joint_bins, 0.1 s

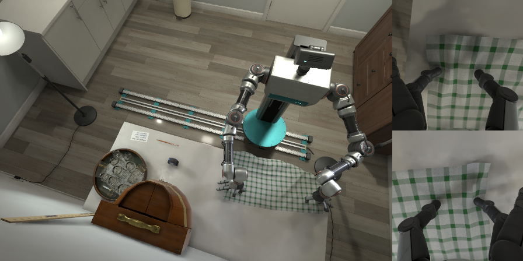R joints 87 14 -95 29 -90 70 -79, 807 -195 798, 26 2 -97, 8 -100 0, 62, tips 0 -42 145, 23 102 129, 0 38 147, -23 103 129. L joints 72 37 -73 84 65 -88 147, 723 307 798, 21 5 -98, 21 -98 0, 61, tips 0 41 145, 23 -102 129, 0 -37 146, -23 -102 129. Torso joints 563. Base. Camera 1069 -325 2272, -37 -15 -92, -31 95 -3

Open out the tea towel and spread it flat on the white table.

128 127 128 128 128 128 128 99 128 131 128 128 128 128 128 129 128 128 128 128 128 128 128 128 128 128 128 104 128 130 128 128 128 128 128 130 128 128 128 128 128 128 128 128
